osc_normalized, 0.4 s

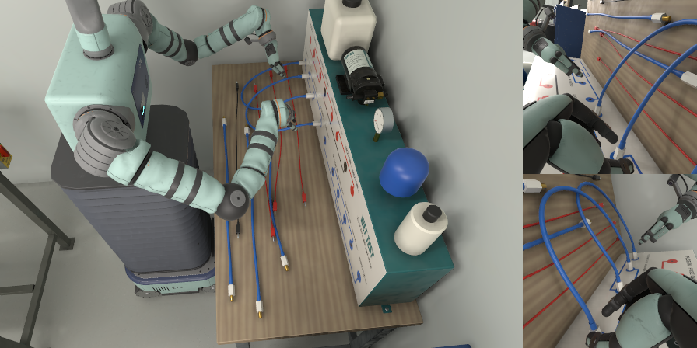R 517 58 132, 54 1 -84, -2 100 0, 12, tips 13 22 104, 13 57 106, 6 37 62. L 506 313 137, 54 0 -84, 0 100 1, 12, tips 13 -22 104, 13 -56 106, 6 -37 62. Base. Camera 342 -739 1011, 5 57 -82, 100 -8 0

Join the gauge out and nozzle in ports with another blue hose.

[-0.002, 0.004, 0.001, 0.000, 0.000, 0.000, 0.69, 0.000, 0.000, 0.000, 0.000, 0.000, 0.000, 0.000, 0.000, 0.000, -0.002, 0.003, 0.000, 0.000, 0.000, 0.000, 0.68, 0.000, 0.000, 0.000, 0.000, 0.000, 0.000, 0.000, 0.000, 0.000, -0.040, -0.199, 0.000]
